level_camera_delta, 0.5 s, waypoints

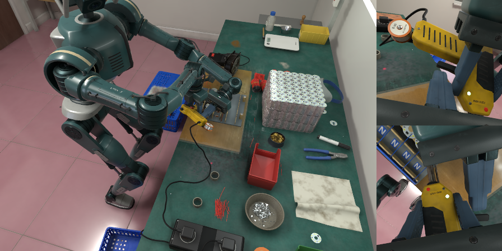R 36 771 812, 4 100 3, 71 -1 -71, 46. L 73 771 770, -68 25 -68, -71 0 71, 0. Base. Camera 868, 1 73 68, 100 -1 0

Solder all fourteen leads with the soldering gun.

R500499500499500500491 L500500500500500500504
